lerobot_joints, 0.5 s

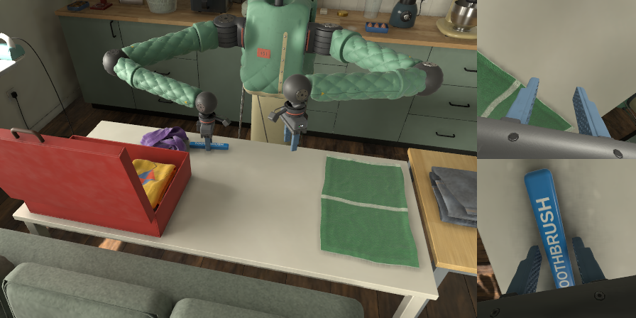R joints 80 56 -91 129 79 -86 -25, 587 -205 818, 0 0 -100, 99 15 0, 41. L joints 96 42 -88 105 96 -95 3, 761 146 1011, 0 0 -100, -87 -50 0, 45. Torso joints 582. Base. Camera 1752 170 1739, -76 -16 -64, -21 98 1
{"right_j1.pos": 80.1, "right_j2.pos": 55.8, "right_j3.pos": -91.4, "right_j4.pos": 128.6, "right_j5.pos": 79.3, "right_j6.pos": -86.2, "right_j7.pos": -25.2, "right_grip.pos": 37, "left_j1.pos": 96.2, "left_j2.pos": 41.7, "left_j3.pos": -87.6, "left_j4.pos": 105.0, "left_j5.pos": 95.6, "left_j6.pos": -94.9, "left_j7.pos": 3.5, "left_grip.pos": 41, "t1.pos": 581.9, "forward.pos": 0.0, "left.pos": 0.0, "turn_left.pos": 0.0}

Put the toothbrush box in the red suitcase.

{"right_j1.pos": 80.0, "right_j2.pos": 55.9, "right_j3.pos": -91.3, "right_j4.pos": 128.8, "right_j5.pos": 79.0, "right_j6.pos": -85.9, "right_j7.pos": -25.1, "right_grip.pos": 30, "left_j1.pos": 96.2, "left_j2.pos": 41.7, "left_j3.pos": -87.6, "left_j4.pos": 105.0, "left_j5.pos": 95.6, "left_j6.pos": -94.9, "left_j7.pos": 3.5, "left_grip.pos": 41, "t1.pos": 581.8, "forward.pos": 0.0, "left.pos": 0.0, "turn_left.pos": 0.0}
